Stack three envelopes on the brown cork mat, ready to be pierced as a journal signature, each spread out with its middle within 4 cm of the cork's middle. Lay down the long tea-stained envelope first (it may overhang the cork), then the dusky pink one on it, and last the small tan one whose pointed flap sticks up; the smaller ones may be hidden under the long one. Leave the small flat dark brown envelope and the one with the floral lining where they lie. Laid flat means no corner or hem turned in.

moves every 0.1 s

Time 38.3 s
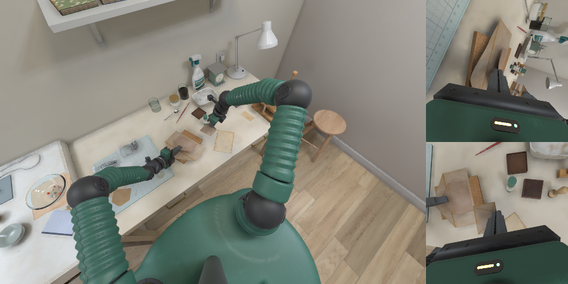C560 R498688388473595518554500584002e556576327 L452711362541549577522413543002e418610270

hold
hold
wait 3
L499497498
hold
hold
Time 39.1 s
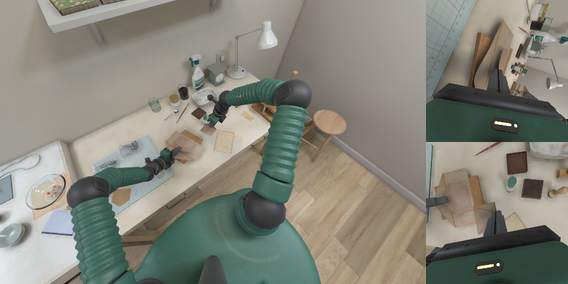C560 R498688388473595518554500584002e556576327 L451711362541549577522413543002e417610270

hold
L500497499500500500510
L500495499500500500508
L500495499
L500495497
L497494492
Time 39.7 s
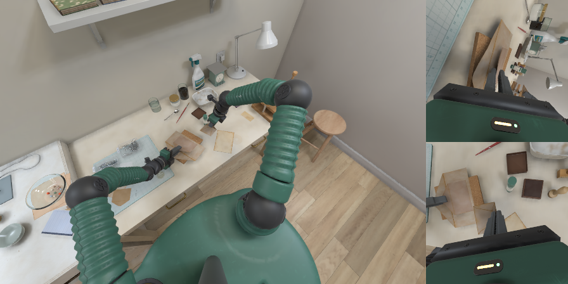C560 R498688388473595518554500584002e556576327 L451710361541549577522413543009e417609270

R499498498 L493492486
R492500496 L490490481e495485494
R484502493 L488487477e493483492
R474505490 L486481473
R466507488 L483476470
